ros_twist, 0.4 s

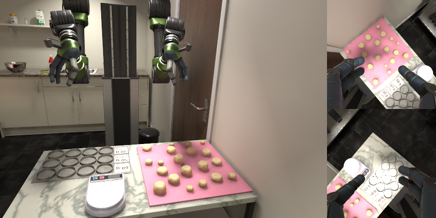R 552 -226 406, 24 -24 -94, -71 -71 0, 66, tips 0 -42 145, 12 41 146, -12 41 146. L 550 224 407, 24 25 -94, 71 -71 0, 66, tips 0 42 145, 12 -41 147, -12 -41 147. Base. Camera 1361 -34 563, -92 22 -32, 22 97 4

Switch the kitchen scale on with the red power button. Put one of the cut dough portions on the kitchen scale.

right_twist: {linear: {x: 0.001, y: 0.000, z: -0.107}, angular: {x: 0.00, y: 0.00, z: 0.00}}
right_gripper: {position: 0.066}
right_thumb: {thumb_x: 0.000, thumb_y: 0.000, thumb_z: 0.000}
right_index: {index_x: 0.000, index_y: 0.000, index_z: 0.000}
right_middle: {middle_x: 0.000, middle_y: 0.000, middle_z: 0.000}
left_twist: {linear: {x: 0.001, y: 0.000, z: -0.105}, angular: {x: 0.00, y: 0.00, z: 0.00}}
left_gripper: {position: 0.066}
left_thumb: {thumb_x: 0.000, thumb_y: 0.000, thumb_z: 0.000}
left_index: {index_x: 0.000, index_y: 0.000, index_z: 0.000}
left_middle: {middle_x: 0.000, middle_y: 0.000, middle_z: 0.000}
cmd_vel: {linear: {x: 0.000, y: 0.000}, angular: {z: 0.000}}
